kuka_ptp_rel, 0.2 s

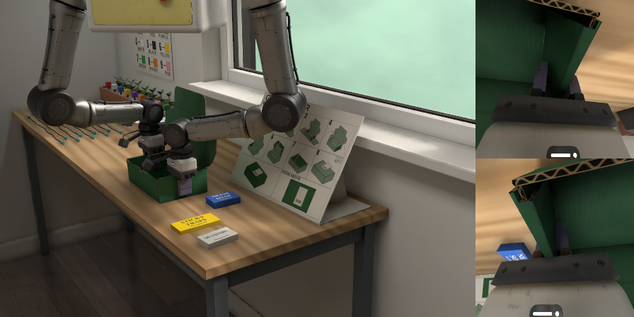R joints 9 14 -89 93 10 -80 126, 118 21 805, 0 0 -100, 63 78 0, 9. L joints -15 17 -25 102 8 -80 -11, 259 192 825, 2 1 -100, 63 78 2, 26. Torso joints 577. Base. Camera -1323 -676 1421, 89 32 -31, 33 -94 -3

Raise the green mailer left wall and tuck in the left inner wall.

R: PTP_REL {A1 0.09, A2 -0.20, A3 0.06, A4 -0.14, A5 0.05, A6 0.00, A7 -0.06}
R: GRIP(0.4)
L: PTP_REL {A1 0.64, A2 0.48, A3 0.43, A4 -0.82, A5 0.57, A6 0.44, A7 -0.56}
L: GRIP(18.5)
